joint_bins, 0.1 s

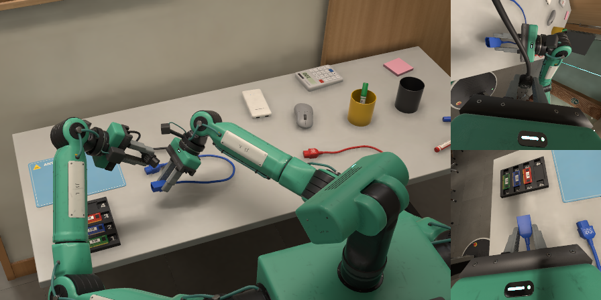R joints 69 -14 -46 37 -105 81 -54, 699 218 80, -17 64 -75, 99 10 -13, 27. L joints 56 39 -22 82 -76 100 -140, 653 268 242, 0 -82 -57, 6 -57 82, 27. Torso joints 562. Base. Camera -504 445 1349, 69 -23 -68, -31 -95 1

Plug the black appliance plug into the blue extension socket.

127 128 138 129 130 135 135 42 129 126 128 125 127 125 125 0 128 128 128 128
